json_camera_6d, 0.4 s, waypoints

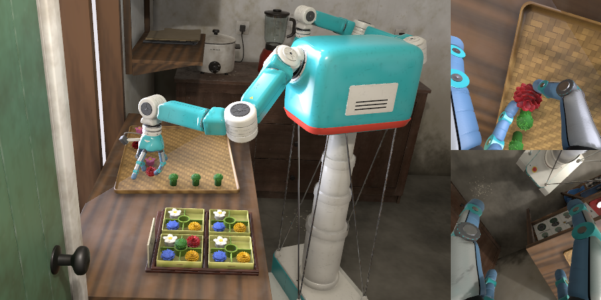R 310 -351 1967, -5 90 43, -94 10 -32, 126, tips 0 -73 123, 72 0 123, 0 72 123, -72 0 123. L -245 64 1519, -10 93 36, -90 -23 36, 30, tips 0 21 123, 91 0 113, 0 -22 123, -93 0 111. Base. Camera 792, 5 -90 -43
{"right": {"position": [0.310, -0.351, 1.967], "rotation": [0.332, 0.419, -0.845, -0.942, 0.100, -0.320], "gripper": 0.126, "thumb": [0.000, -0.073, 0.123], "index": [0.072, 0.000, 0.123], "middle": [0.000, 0.072, 0.123], "ring": [-0.072, 0.000, 0.123]}, "left": {"position": [-0.245, 0.064, 1.519], "rotation": [-0.415, 0.287, -0.863, -0.904, -0.234, 0.357], "gripper": 0.030, "thumb": [0.000, 0.021, 0.123], "index": [0.091, 0.000, 0.113], "middle": [0.000, -0.022, 0.123], "ring": [-0.093, 0.000, 0.111]}, "base": [0.000, 0.000, 0.000]}

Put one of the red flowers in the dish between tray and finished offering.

{"right": {"position": [0.310, -0.351, 1.967], "rotation": [0.332, 0.420, -0.845, -0.942, 0.100, -0.321], "gripper": 0.126, "thumb": [0.000, -0.073, 0.123], "index": [0.072, 0.000, 0.123], "middle": [0.000, 0.072, 0.123], "ring": [-0.072, 0.000, 0.123]}, "left": {"position": [-0.181, 0.089, 1.446], "rotation": [-0.539, 0.251, -0.804, -0.835, -0.286, 0.471], "gripper": 0.016, "thumb": [0.000, 0.019, 0.122], "index": [0.090, 0.000, 0.113], "middle": [0.000, -0.020, 0.122], "ring": [-0.093, 0.000, 0.111]}, "base": [0.000, 0.000, 0.000]}
